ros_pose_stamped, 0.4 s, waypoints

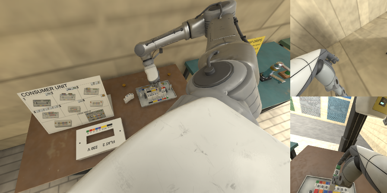R 359 -416 182, -24 -28 -93, -78 62 1, 24, tips 14 22 134, 15 76 135, 7 49 68, -11 47 60. L 379 538 671, 84 -53 7, -54 -84 7, 104, tips 9 10 133, 25 -112 135, 6 -113 135, -11 -113 131. Base. Head -43 58. Camera 101 -47 759, 38 -36 -85, -69 -73 0
right_pose: {position: {x: 0.3587, y: -0.4157, z: 0.1819}, orientation: {x: 0.427, y: -0.885, z: 0.074, w: 0.171}}
right_gripper: {position: 0.0242}
right_thumb: {thumb_x: 0.0138, thumb_y: 0.0217, thumb_z: 0.1341}
right_index: {index_x: 0.0154, index_y: 0.0758, index_z: 0.1353}
right_middle: {middle_x: 0.0069, middle_y: 0.0485, middle_z: 0.0678}
right_ring: {ring_x: -0.0107, ring_y: 0.0470, ring_z: 0.0605}
left_pose: {position: {x: 0.3786, y: 0.5382, z: 0.6707}, orientation: {x: 0.661, y: -0.166, z: 0.696, w: 0.228}}
left_gripper: {position: 0.1037}
left_thumb: {thumb_x: 0.0088, thumb_y: 0.0099, thumb_z: 0.1331}
left_index: {index_x: 0.0249, index_y: -0.1125, index_z: 0.1348}
left_middle: {middle_x: 0.0065, middle_y: -0.1125, middle_z: 0.1353}
left_ring: {ring_x: -0.0114, ring_y: -0.1132, ring_z: 0.1313}
base: {forward: 0.0000, left: 0.0000, turn_left: 0.000}
head: {pan: -0.756, tilt: 1.018}

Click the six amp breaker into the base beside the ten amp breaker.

right_pose: {position: {x: 0.3653, y: -0.5090, z: 0.1509}, orientation: {x: 0.513, y: -0.837, z: 0.092, w: 0.167}}
right_gripper: {position: 0.0095}
right_thumb: {thumb_x: 0.0143, thumb_y: 0.0517, thumb_z: 0.1250}
right_index: {index_x: 0.0206, index_y: 0.0470, index_z: 0.1256}
right_middle: {middle_x: 0.0069, middle_y: 0.0482, middle_z: 0.0684}
right_ring: {ring_x: -0.0107, ring_y: 0.0463, ring_z: 0.0605}
left_pose: {position: {x: 0.3787, y: 0.5382, z: 0.6707}, orientation: {x: 0.660, y: -0.166, z: 0.696, w: 0.228}}
